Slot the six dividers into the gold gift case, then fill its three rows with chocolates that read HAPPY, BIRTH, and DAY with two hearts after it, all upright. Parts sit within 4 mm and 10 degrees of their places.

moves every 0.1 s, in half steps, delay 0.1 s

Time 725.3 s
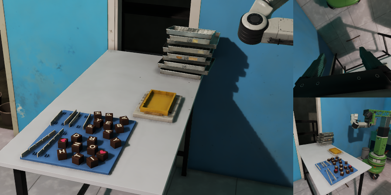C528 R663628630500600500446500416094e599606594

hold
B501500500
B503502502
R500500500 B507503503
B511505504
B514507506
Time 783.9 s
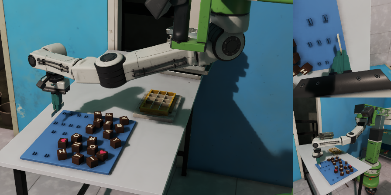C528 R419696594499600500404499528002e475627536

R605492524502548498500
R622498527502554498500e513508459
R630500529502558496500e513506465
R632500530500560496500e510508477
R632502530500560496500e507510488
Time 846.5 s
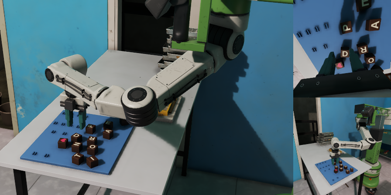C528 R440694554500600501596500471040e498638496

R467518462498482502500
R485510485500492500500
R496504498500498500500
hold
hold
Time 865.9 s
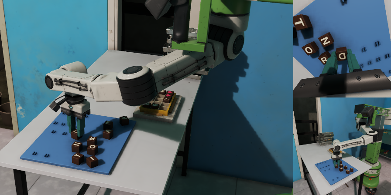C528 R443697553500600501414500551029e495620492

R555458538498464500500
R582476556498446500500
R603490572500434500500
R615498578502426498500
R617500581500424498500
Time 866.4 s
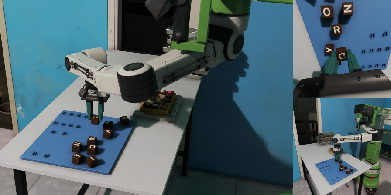C528 R461689567499600500401499511029e496617492

R616500583500424498500
R618500583500422500500
R617500581500422500500e465544566
R615500578500424498500e464548580
R613500578500426498500
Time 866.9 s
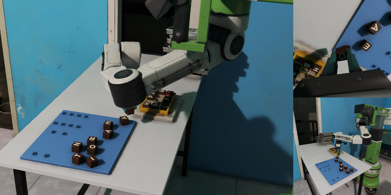C528 R492689588499600500416500445029e489627503

R615500580500424498500
R611502578500426500500e469554620
R601506567500434500500e467518622
R579510552500448500500e479508601
R548512532500468500500e494514562
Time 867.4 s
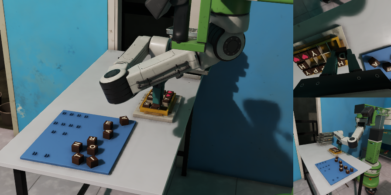C528 R520690607500600500464500407029e480640533

R521510516502484498500
hold
hold
R500498500500500500500
hold
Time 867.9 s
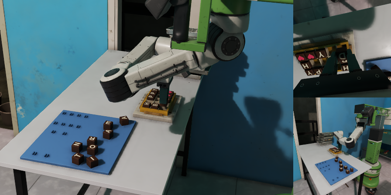C528 R524691610500600501474501403029e480642540

R500500500
R500508500
R500518500
R500528500
R500532500
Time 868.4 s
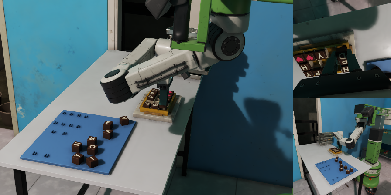C528 R524694610500600501475501403029e480643540

R502526500
R500518500
hold
R500502500
hold
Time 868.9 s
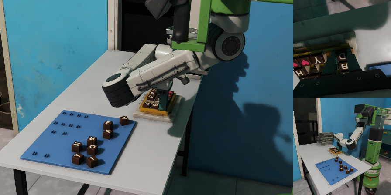C528 R524699610500600501474501403029e482646539

hold
R500500500498500500511
hold
hold
hold
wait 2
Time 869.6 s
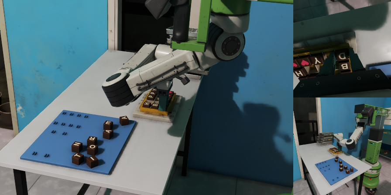C528 R524699610501600500474500403040e482646539

R500492500
R500480500
R492470495500506500500
R477468486500516500500
R452474472500532500500
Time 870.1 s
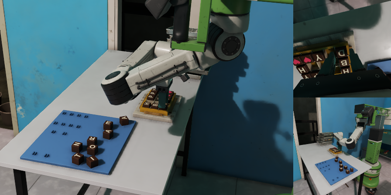C528 R523695610500600500471500404040e481644540

R421486458500552500500e492434417
R396498444500568500500e497410400
R384504438500576500500e508410394
R386510438500576500500e519432409
R398520443500570500500e523458429
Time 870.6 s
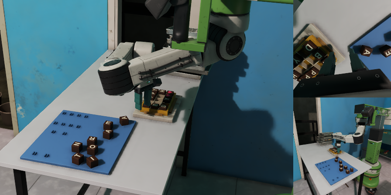C528 R499693597500600500426500432040e480626519

R417524454500556500500e520476449
R448518470500536500500e512488473
R475510486500518502500e505494488
R492506495
R498502500
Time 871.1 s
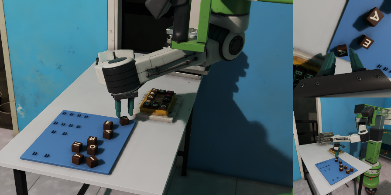C528 R484698588500600500407500462040e484620508

R500500500500500500500
hold
hold
R502508502
R502518502
R502522502
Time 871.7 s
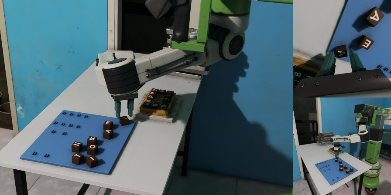C528 R484699588500600500407500462040e484620508

R502518500
R500512500
hold
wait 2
R502500500500500500487
hold
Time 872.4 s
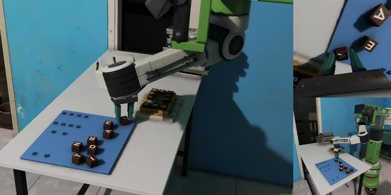C528 R484702588500600500407500462040e485623508

hold
R500498500
hold
hold
R500494500
R500484500
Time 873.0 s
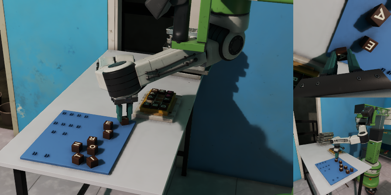C528 R484702588500600500407500462029e485623508

R500468500
R502454502500502500500
R509446513500506500500e489466507
R524450532500516500500e480470529
R538464553500528500500e470480554
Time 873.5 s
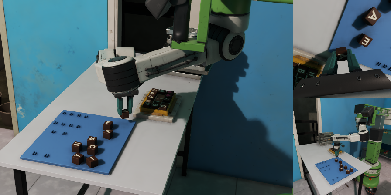C528 R485694589500600500407500464029e484618508

R555482576500540500500e462496583
R566494593500548500500e458502609
R571498599500552500500
R569502595500550500500
R560508583500544500500
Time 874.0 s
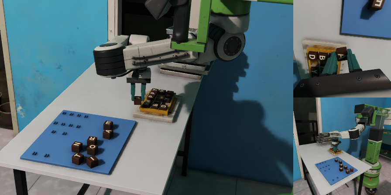C528 R499689609500600500400500500029e474616532

R546512561500532500500
R527510536502520500500
R513508517
R504504506
R500500502500500498500
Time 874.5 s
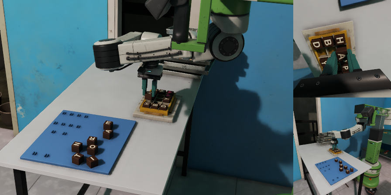C528 R509691623500600500403500525029e472620550

hold
R500498500500500500500
R502500500
R500508500e500496504
R500518498
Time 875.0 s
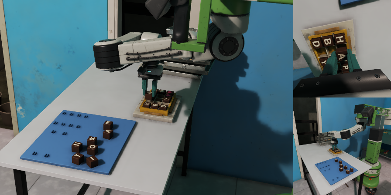C528 R509691624500600501403500525029e472620550

R500526498
R500532498
R500528500
R500520500
R500510500
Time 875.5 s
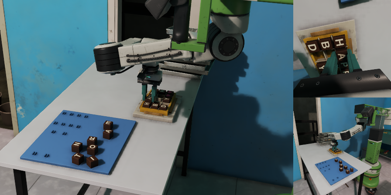C528 R509698623500600500403500525029e473623551

hold
hold
R500498500500500500511
hold
hold
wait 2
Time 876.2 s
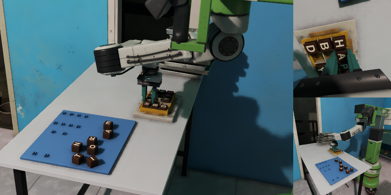C528 R509699623500600500403500525030e473624551

hold
hold
R502490500
R500476500
R493468489
R484466473498502500500
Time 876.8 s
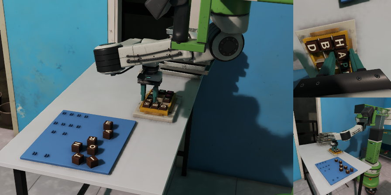C528 R509697623500600501403500525040e473623550

R466476443500506500500e503472432
R448490418500508500500e510472394
R433498397500508500500e521470371
R428500389500508500500e534470364
R426500384500510500500e546476363
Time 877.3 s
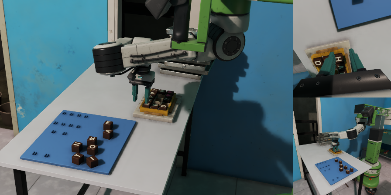C528 R498692607500600500405500530040e475615530

R426500382500510500500e566516362
R426504382498510500500e577542373
R428510385498510500500
R433518397500508500500
R442522410500508502500e559520436
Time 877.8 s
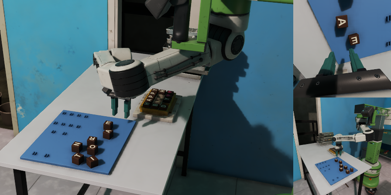C528 R479693577500600500408500538040e492618496

R460522439e543532461
R478516466e521522485
hold
R498502496
R500500500500502500500
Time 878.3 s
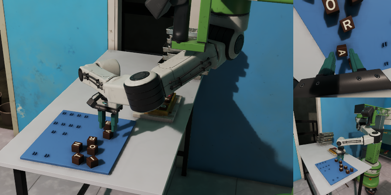C528 R470698562500600500409500542040e501622487

hold
hold
R502510502
R502520502
R500522502
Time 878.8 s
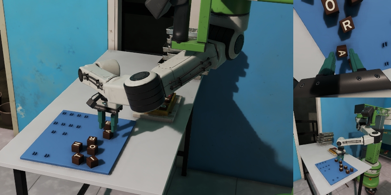C528 R470699562500600500409500542040e501622487

R500518500
hold
hold
hold
R500500500500500500487
hold
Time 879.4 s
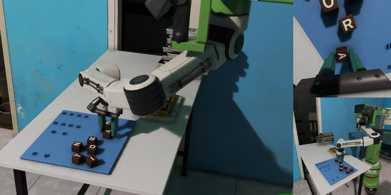C528 R470702562500600500409500542040e501625488

hold
hold
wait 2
R500492500
R500478500
R502460502
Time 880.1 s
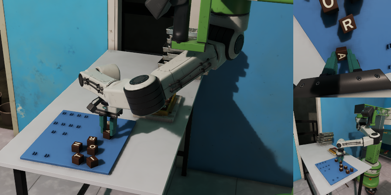C528 R470702562500600500409500542029e501625488

R506444504
R519444519500498500500
R541456541500496500500
R564474565500494500500e465494536
R582488582500492500500
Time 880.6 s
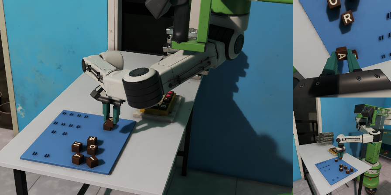C528 R474690567500600500409500541029e499619488

R594498593500492498500
R597500597500492498500
R597500597500492500500
R597500597500490500500e443532622
R597498597500490498500
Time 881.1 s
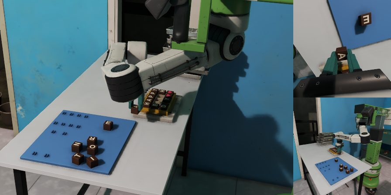C528 R498689590500600500406500534029e485625509

R595498597500492500500
R592502591500492500500
R581508578500492500500
R560512558502494500500
R536512535
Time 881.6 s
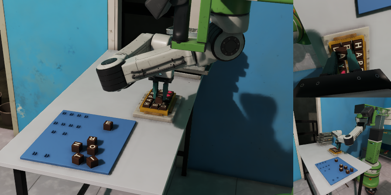C528 R522689614500600500404500527029e476635545

R515508515
hold
R500500500500500498500
hold
hold
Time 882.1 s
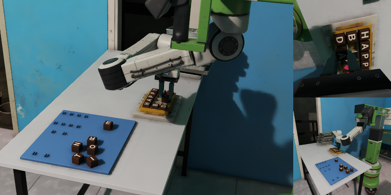C528 R526691619500600500403500526029e477638553

R500510500
R500520500
R500528500
R500530500
R500526500
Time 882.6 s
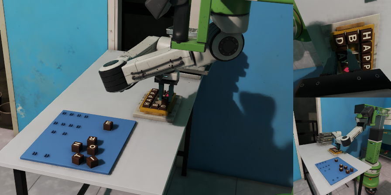C528 R526695619501600501403500526029e478640552

R500518500
hold
hold
hold
R500500500500498500511
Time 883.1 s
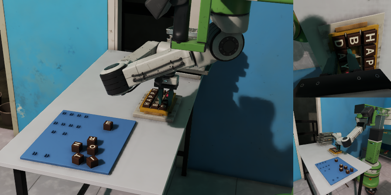C528 R526699619501600501403500526029e479642551

hold
hold
hold
hold
hold
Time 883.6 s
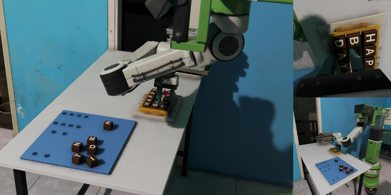C528 R526699619501600501403500525040e479642551

R500492502
R500480502e495484510
R494470494
R485466483
R465472461
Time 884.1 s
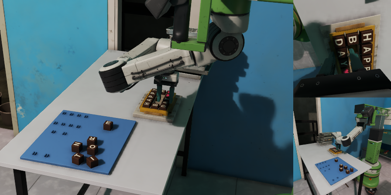C528 R525695618501600501403500525040e478639551

R440486440
R420496420
R410500409498498500500
R407500405e534460362
R405500403500498500500e545458371
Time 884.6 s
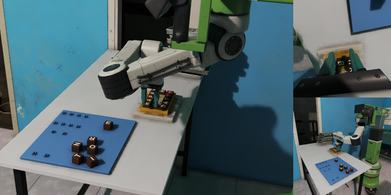C528 R507692600501600500403501524040e480632525

R405500403500498502500e551458381
R405500405500498502500e553460398
R407498405500498500500
R405498405500498500500
R407502405
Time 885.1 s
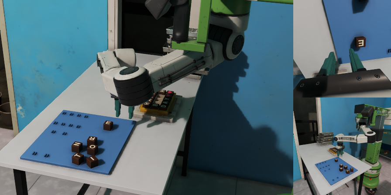C528 R482692574500600500403500523040e493622495

R407508405500498502500
R412514409
R421522422500498500500e522498479
R444522444
R466516468
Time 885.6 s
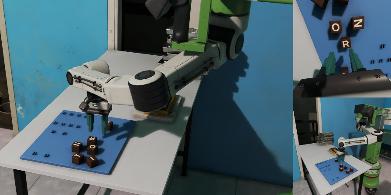C528 R460696551501600501402500521040e504620484

R487508487
R496504496
hold
hold
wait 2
R500510502
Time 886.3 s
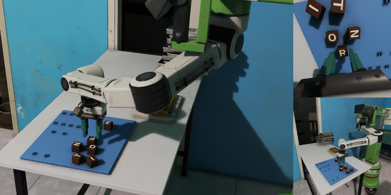C528 R457698548500600501402500521040e505620483

R498520502498498502500
R498522502
R500518500
hold
hold
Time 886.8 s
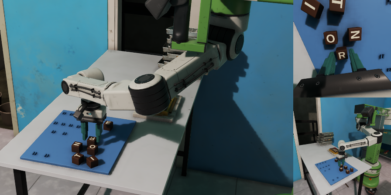C528 R457702549500600500402500520040e504623484

hold
R500500500500500500487
hold
hold
hold
hold
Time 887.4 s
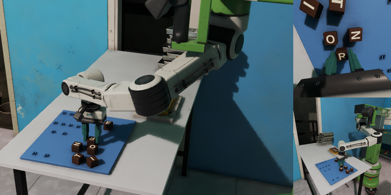C528 R457702549499600500402500520030e504623484

hold
R502496502
R502486502
R500470500
R502454502500502500500
R507444511500506500500e500482496
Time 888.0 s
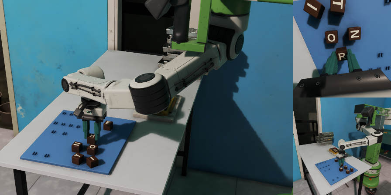C528 R457698549499600500402500520029e504622484

R524450530500516498500e498500502
R540462551500528498500
R559478576500544500500
R572492591500554500500
R581500600500558500500
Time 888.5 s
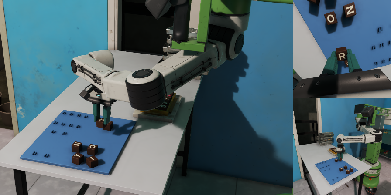C528 R467689562499600500410500544029e502620486

R583500604500560500500e443500562
R583500604500560500500e438500578
R581500604500560498500e437504590
R581500604500560498500e439506602
R583498604500560500500
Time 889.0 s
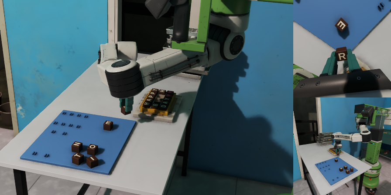C528 R488689589500600500446500584029e487621504

R583498604502558500500
R583498604502558498500
R581500602500560498500
R579500600500558500500
R570506589500552500500e491504630
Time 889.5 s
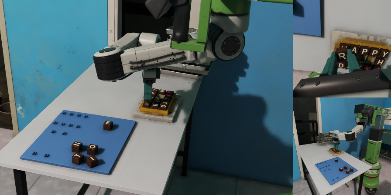C528 R509689616500600500498500600029e474623538

R557510574502542500500e500502606
R537512547502526500500
R520510524502514500500
R507504509
hold
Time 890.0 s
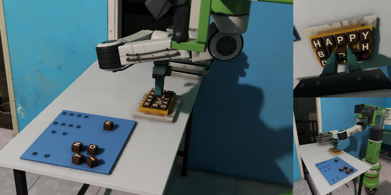C528 R520691630500600500526500597029e473624561

hold
hold
R500510500
R500522500
R500530498
R498530498
